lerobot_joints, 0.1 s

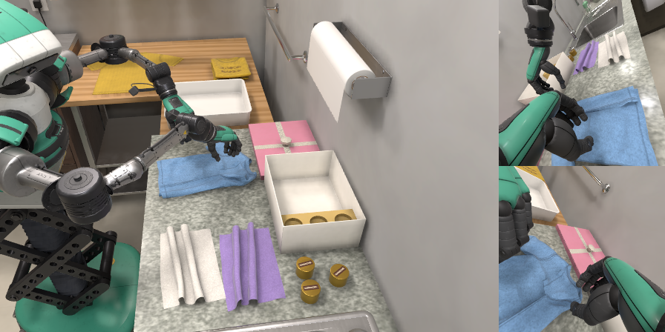R joints 101 41 -90 91 83 -49 13, 606 -67 128, 8 7 -99, 76 65 10, 25, tips 15 27 125, 21 67 126, 4 67 125, -13 68 122, -28 70 109. L joints 93 53 -82 116 86 -53 6, 475 44 125, 4 -9 -100, -52 85 -10, 26, tips 15 -26 124, 21 -67 125, 4 -67 125, -12 -68 122, -28 -70 109. Torso joints 232. Base. Camera 546 -1044 890, 11 76 -64, 99 -14 0
{"right_j1.pos": 101.0, "right_j2.pos": 41.3, "right_j3.pos": -90.4, "right_j4.pos": 91.5, "right_j5.pos": 83.5, "right_j6.pos": -49.3, "right_j7.pos": 12.8, "right_grip.pos": 26, "right_thumb_x.pos": 15.2, "right_thumb_y.pos": 26.7, "right_thumb_z.pos": 124.7, "right_index_x.pos": 20.8, "right_index_y.pos": 67.0, "right_index_z.pos": 125.6, "right_middle_x.pos": 4.0, "right_middle_y.pos": 67.3, "right_middle_z.pos": 125.4, "right_ring_x.pos": -12.8, "right_ring_y.pos": 67.6, "right_ring_z.pos": 122.0, "right_little_x.pos": -27.6, "right_little_y.pos": 69.7, "right_little_z.pos": 109.1, "left_j1.pos": 93.5, "left_j2.pos": 52.6, "left_j3.pos": -81.6, "left_j4.pos": 115.8, "left_j5.pos": 86.5, "left_j6.pos": -53.1, "left_j7.pos": 5.7, "left_grip.pos": 28, "left_thumb_x.pos": 15.2, "left_thumb_y.pos": -25.7, "left_thumb_z.pos": 124.1, "left_index_x.pos": 21.1, "left_index_y.pos": -67.2, "left_index_z.pos": 125.2, "left_middle_x.pos": 3.9, "left_middle_y.pos": -67.2, "left_middle_z.pos": 124.9, "left_ring_x.pos": -12.3, "left_ring_y.pos": -67.8, "left_ring_z.pos": 121.8, "left_little_x.pos": -28.0, "left_little_y.pos": -69.7, "left_little_z.pos": 109.3, "t1.pos": 231.8, "forward.pos": 0.0, "left.pos": 0.0, "turn_left.pos": 0.0}

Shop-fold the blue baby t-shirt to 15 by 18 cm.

{"right_j1.pos": 102.0, "right_j2.pos": 45.9, "right_j3.pos": -90.4, "right_j4.pos": 96.4, "right_j5.pos": 83.9, "right_j6.pos": -50.8, "right_j7.pos": 13.6, "right_grip.pos": 27, "right_thumb_x.pos": 15.3, "right_thumb_y.pos": 26.6, "right_thumb_z.pos": 124.7, "right_index_x.pos": 20.7, "right_index_y.pos": 66.9, "right_index_z.pos": 125.9, "right_middle_x.pos": 4.0, "right_middle_y.pos": 66.9, "right_middle_z.pos": 125.7, "right_ring_x.pos": -12.8, "right_ring_y.pos": 67.7, "right_ring_z.pos": 121.9, "right_little_x.pos": -27.5, "right_little_y.pos": 69.8, "right_little_z.pos": 109.1, "left_j1.pos": 93.7, "left_j2.pos": 53.5, "left_j3.pos": -81.4, "left_j4.pos": 114.7, "left_j5.pos": 86.4, "left_j6.pos": -53.8, "left_j7.pos": 5.7, "left_grip.pos": 28, "left_thumb_x.pos": 15.1, "left_thumb_y.pos": -25.8, "left_thumb_z.pos": 124.1, "left_index_x.pos": 21.2, "left_index_y.pos": -67.7, "left_index_z.pos": 125.2, "left_middle_x.pos": 3.9, "left_middle_y.pos": -68.0, "left_middle_z.pos": 124.9, "left_ring_x.pos": -12.3, "left_ring_y.pos": -67.9, "left_ring_z.pos": 121.8, "left_little_x.pos": -28.0, "left_little_y.pos": -69.8, "left_little_z.pos": 109.3, "t1.pos": 231.7, "forward.pos": -0.1, "left.pos": 0.0, "turn_left.pos": 0.0}
